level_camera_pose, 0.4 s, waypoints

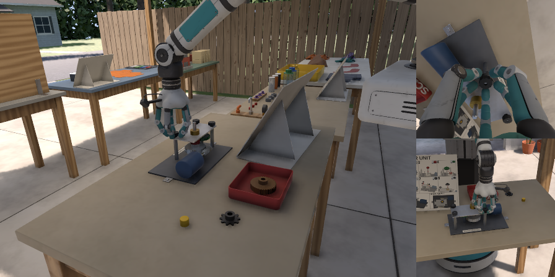R -120 331 889, 0 100 0, 27 0 96, 34, tips 0 -25 147, 24 -8 147, 15 20 147, -15 20 147, -23 -8 147. Camera 438, -1 37 93, 100 3 0
R470583472500600500527500596034t500500500i500500500m500500500r500500500l500500500

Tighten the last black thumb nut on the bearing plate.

R470583472500600500445500584034t500501499r499500500
